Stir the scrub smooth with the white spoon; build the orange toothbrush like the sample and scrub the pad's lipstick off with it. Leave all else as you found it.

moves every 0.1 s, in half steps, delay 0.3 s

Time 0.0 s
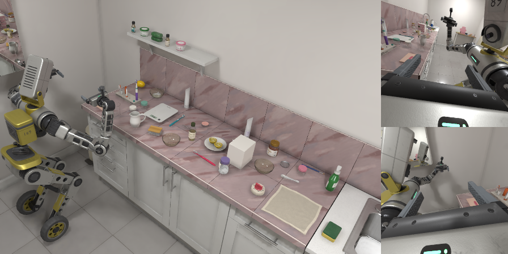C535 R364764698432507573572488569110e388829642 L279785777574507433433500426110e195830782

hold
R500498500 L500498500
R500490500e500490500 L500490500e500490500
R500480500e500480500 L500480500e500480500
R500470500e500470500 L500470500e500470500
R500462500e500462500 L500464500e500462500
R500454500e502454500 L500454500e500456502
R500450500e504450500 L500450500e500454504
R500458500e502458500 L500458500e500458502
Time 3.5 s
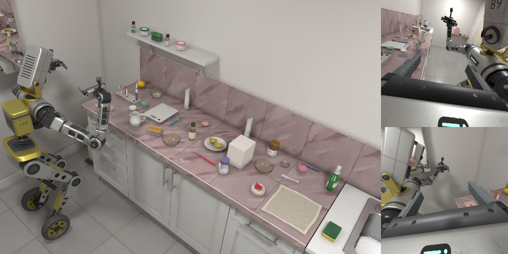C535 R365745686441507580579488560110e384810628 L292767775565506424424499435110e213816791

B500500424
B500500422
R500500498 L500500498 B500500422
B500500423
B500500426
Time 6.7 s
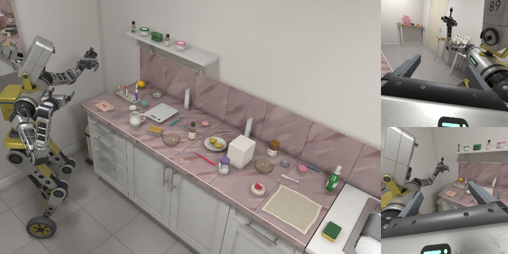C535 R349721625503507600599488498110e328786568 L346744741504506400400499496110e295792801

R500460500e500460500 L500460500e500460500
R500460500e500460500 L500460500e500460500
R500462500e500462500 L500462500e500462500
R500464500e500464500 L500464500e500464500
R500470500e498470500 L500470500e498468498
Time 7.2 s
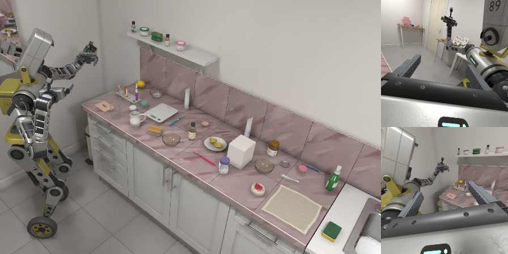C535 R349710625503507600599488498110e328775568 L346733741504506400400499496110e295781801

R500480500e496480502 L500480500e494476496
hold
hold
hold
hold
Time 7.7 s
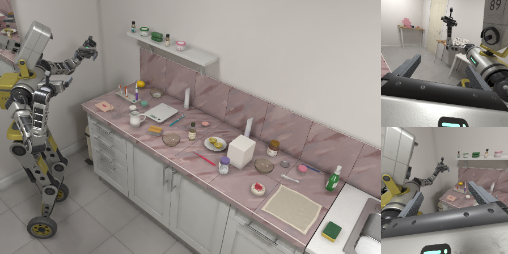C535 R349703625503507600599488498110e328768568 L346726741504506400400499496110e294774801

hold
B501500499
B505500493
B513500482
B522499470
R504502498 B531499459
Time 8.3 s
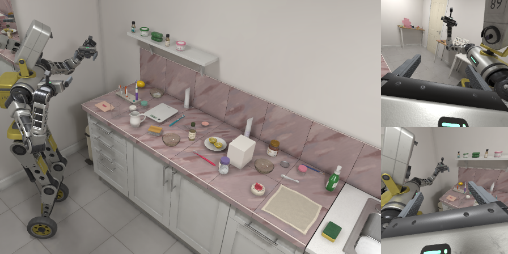C535 R349703625503507600599488497110e328768568 L347726740504506400400499496110e296774801

B538498449
R502500498 B544498441
L502500498 B548497434
B552497428
R500500498 L502500498 B555496424
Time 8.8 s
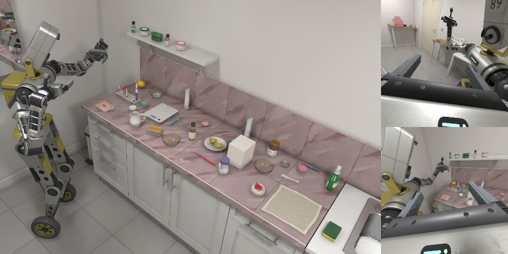C535 R356703614518507598598488483110e326768559 L370726729489506401401499511110e333774795

B557496422
B557496422
B556496424
R498500500 B554496427
B550496431
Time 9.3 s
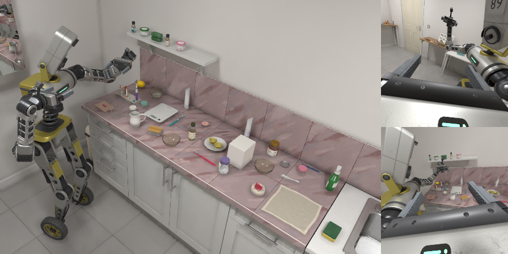C535 R364703590544507589589488457110e320768546 L410726697462506408407499538110e393774770

B545497438
B539498446
B533499456
B525499466
R500500502 B517500477
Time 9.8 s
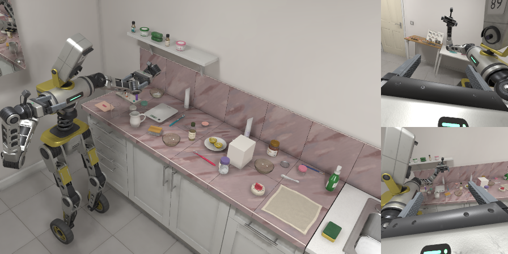C535 R365703566566507575575488435110e312768536 L437726658440506421420499560110e438774735

B508500488
R500498504 L498498506
hold
hold
hold
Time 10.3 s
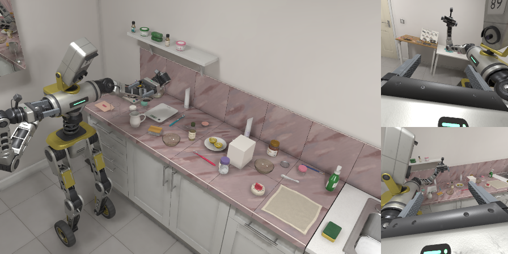C535 R364703558573507568569488428110e309768533 L444726642432506427426499568110e449774722

hold
hold
hold
B501500500
B505500500
B510500500
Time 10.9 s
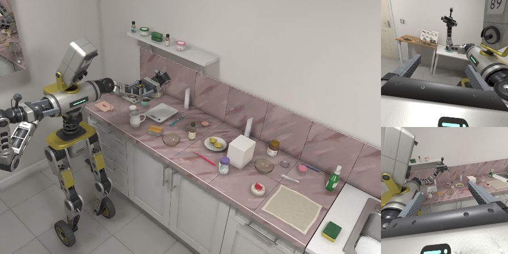C535 R364703559573507569569488428110e309768533 L444726643433506426426499567110e449774722

B515500501
B519500501
B524500501
B529500501
B534500501
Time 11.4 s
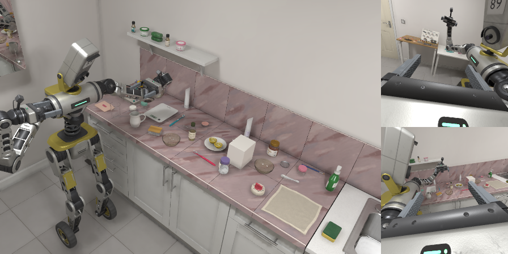C535 R369703555572507569569488429110e314768529 L448726639433506426426499567110e454774719

B538500501
B542500501
B546500501
B550500502
B553500502
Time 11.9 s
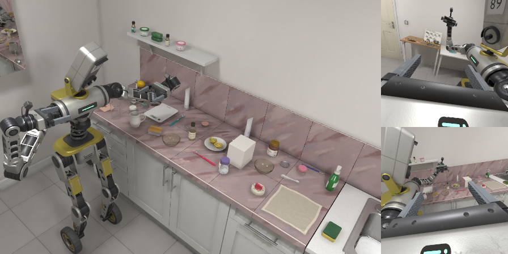C535 R383703543572507569569488429110e328768517 L463726627433506426426499567110e468774707

B556500502
B560500502
B563500502
B565500502
B567500502
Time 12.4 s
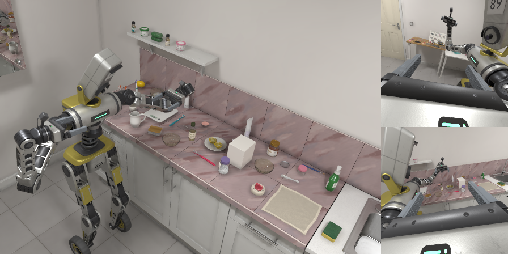C535 R406703524572507569570488429110e352768498 L485726609434506426425499566110e490774688

B570501502
B572501503
B573500503
B573500502
B574500502
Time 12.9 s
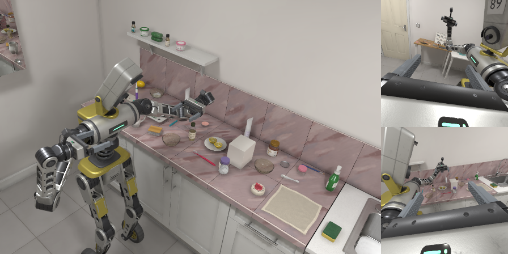C535 R436703500571507570570488430110e382768474 L514726586434506425425499566110e518774666

B575500502
B575500503
B575500503
B575500503
B574500502
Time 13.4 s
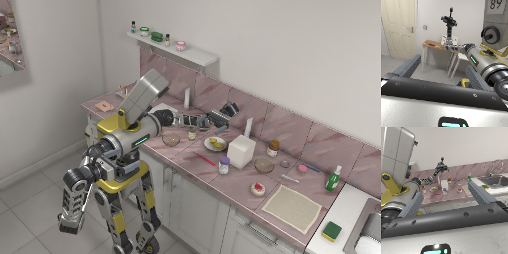C535 R468703474570507571571488431110e414768448 L545726561435506424424499565110e548774641

B572500502
B571500502
B570501502
B567501502
B565500502
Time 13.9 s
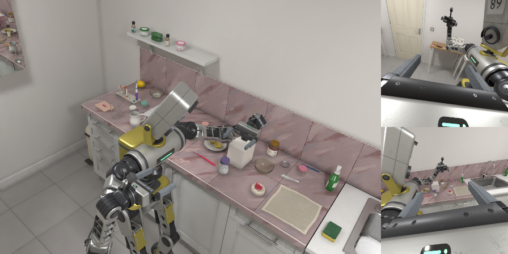C535 R500703450570507571572488431110e446768422 L576726537436506424424499565110e579774617

B562500502
B559500502
B556500502
B553500502
B550500502
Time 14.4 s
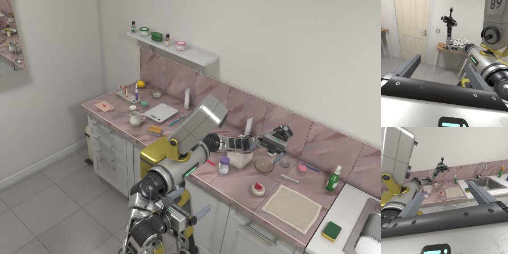C535 R528703428569507572572488432110e474768400 L604726516436506423423499564110e606774596

B546500502
B541500501
B537500501
B533500501
B528500501
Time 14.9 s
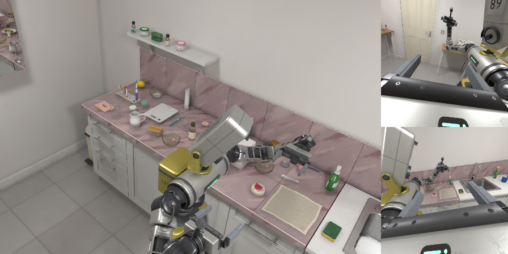C535 R550703412569507572573488432110e496768384 L625726501437506423423499563110e626774580

B524500501
B519500501
B514500500
B509500500
hold
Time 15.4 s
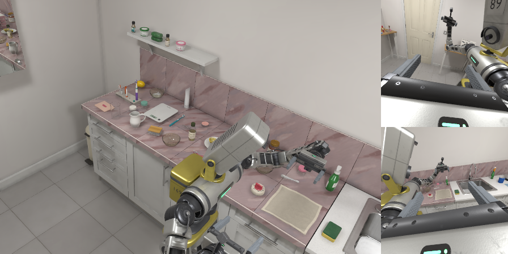C535 R562703403568507573573488433110e508768375 L636726492437506423422499563110e637774572

B501500505
B500500516
B500500531
L502500502 B500500545
R502500502 B500500557
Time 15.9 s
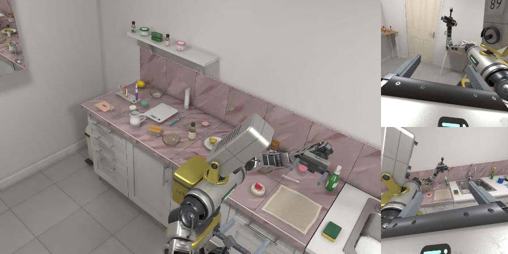C535 R565703402567507574574488434110e512768373 L638726493438506421421499562110e638774572

R502500502 L500500502 B501500565
B501500570
B500500572
B500500571
L498500502 B500500567
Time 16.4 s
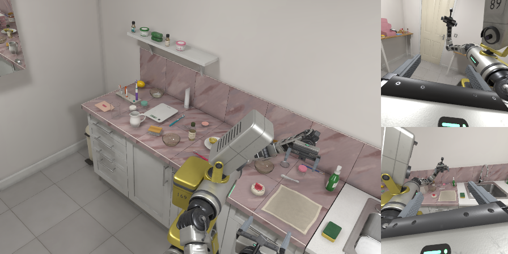C535 R585703410550507587587488451110e539768370 L637726514457506410410499543110e619774592

B500500559
L500500498 B500500549
B500500536
B500500521
R500500498 B500500508
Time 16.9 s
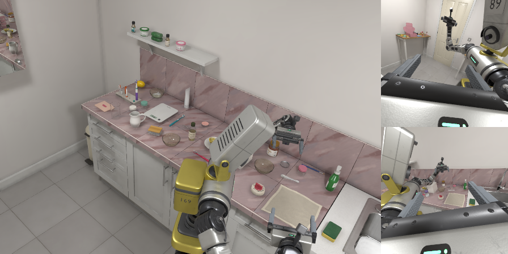C535 R604703424528507596596488473110e569768374 L629726537479506402402499521110e594774608

R498500496 L502500498
hold
R500500500
L500500500
hold
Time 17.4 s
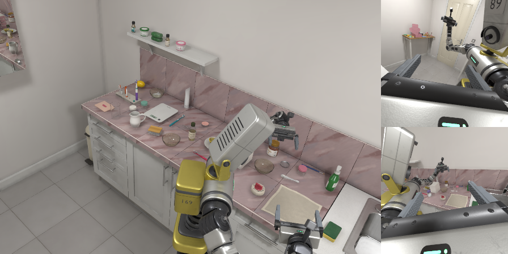C535 R606703426524507597597488477110e573768375 L628726540483506402401499517110e590774610

hold
L511516509508494504460
L525534521514488507460
L534548530521484511460
L538556534525480513460
L542560534527478514464
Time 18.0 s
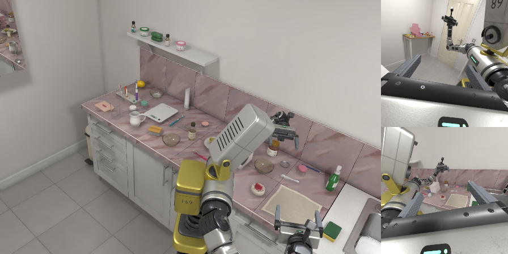C535 R606703426524507597597488477110e573768375 L630728541486510402401496514095e588773611

L542562536527480514500
L542560538527480514500
L542560536527480514500
L540560536527480512500
L540560538527478512500
